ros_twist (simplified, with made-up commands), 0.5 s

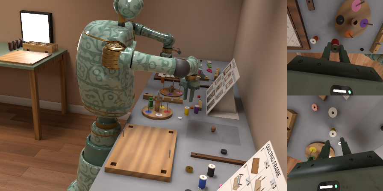R 462 58 110, 0 -1 -100, 69 -73 1, 33. L 335 503 145, -1 0 -100, -33 -94 1, 25. Base. Camera 251 -1578 778, -3 93 -38, 100 5 6

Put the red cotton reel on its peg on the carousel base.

right_twist: {linear: {x: 0.000, y: 0.000, z: 0.000}, angular: {x: 0.00, y: 0.00, z: 0.00}}
right_gripper: {position: 0.033}
left_twist: {linear: {x: 0.000, y: -0.001, z: 0.000}, angular: {x: 0.00, y: 0.00, z: 0.00}}
left_gripper: {position: 0.021}
cmd_vel: {linear: {x: 0.033, y: -0.065}, angular: {z: 0.101}}
